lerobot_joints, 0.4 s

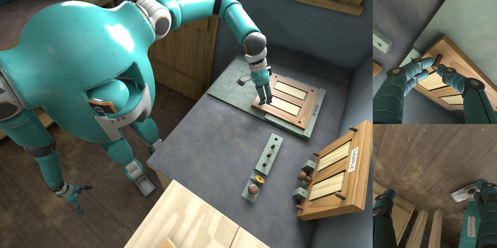R joints -9 7 41 29 -105 30 -72, -34 -403 357, 23 4 -97, -78 61 -16, 126, tips 0 -75 146, 12 74 147, -12 74 147. L joints 6 85 0 122 63 -68 -3, 425 442 912, 45 8 -89, -69 66 -29, 5, tips 0 9 145, 12 -9 147, -12 -17 147. Torso joints 470. Base. Camera 540 -124 1461, -39 39 -83, 72 70 -1
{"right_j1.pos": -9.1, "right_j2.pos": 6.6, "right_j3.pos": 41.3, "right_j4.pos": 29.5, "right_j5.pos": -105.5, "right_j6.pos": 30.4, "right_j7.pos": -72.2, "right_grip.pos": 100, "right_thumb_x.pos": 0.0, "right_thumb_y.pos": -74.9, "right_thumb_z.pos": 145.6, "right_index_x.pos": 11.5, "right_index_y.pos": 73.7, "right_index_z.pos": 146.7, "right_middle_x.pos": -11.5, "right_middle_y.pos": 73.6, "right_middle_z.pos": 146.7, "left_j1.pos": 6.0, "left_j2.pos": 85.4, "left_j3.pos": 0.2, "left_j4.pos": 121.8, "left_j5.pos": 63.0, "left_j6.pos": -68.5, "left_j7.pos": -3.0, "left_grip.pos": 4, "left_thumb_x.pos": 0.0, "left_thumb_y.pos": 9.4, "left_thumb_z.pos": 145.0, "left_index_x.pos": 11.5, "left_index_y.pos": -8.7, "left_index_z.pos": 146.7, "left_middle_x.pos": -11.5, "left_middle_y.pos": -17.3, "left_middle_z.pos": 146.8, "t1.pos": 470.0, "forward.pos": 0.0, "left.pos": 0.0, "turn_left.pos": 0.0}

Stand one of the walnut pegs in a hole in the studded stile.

{"right_j1.pos": -9.1, "right_j2.pos": 6.6, "right_j3.pos": 41.3, "right_j4.pos": 29.5, "right_j5.pos": -105.5, "right_j6.pos": 30.4, "right_j7.pos": -72.2, "right_grip.pos": 100, "right_thumb_x.pos": 0.0, "right_thumb_y.pos": -74.9, "right_thumb_z.pos": 145.6, "right_index_x.pos": 11.5, "right_index_y.pos": 73.6, "right_index_z.pos": 146.8, "right_middle_x.pos": -11.5, "right_middle_y.pos": 73.6, "right_middle_z.pos": 146.8, "left_j1.pos": 6.8, "left_j2.pos": 85.7, "left_j3.pos": -0.5, "left_j4.pos": 121.7, "left_j5.pos": 63.3, "left_j6.pos": -69.0, "left_j7.pos": -3.5, "left_grip.pos": 10, "left_thumb_x.pos": 0.0, "left_thumb_y.pos": 13.6, "left_thumb_z.pos": 145.1, "left_index_x.pos": 11.5, "left_index_y.pos": -12.8, "left_index_z.pos": 146.8, "left_middle_x.pos": -11.5, "left_middle_y.pos": -21.4, "left_middle_z.pos": 146.8, "t1.pos": 469.9, "forward.pos": -0.1, "left.pos": 0.0, "turn_left.pos": 0.0}
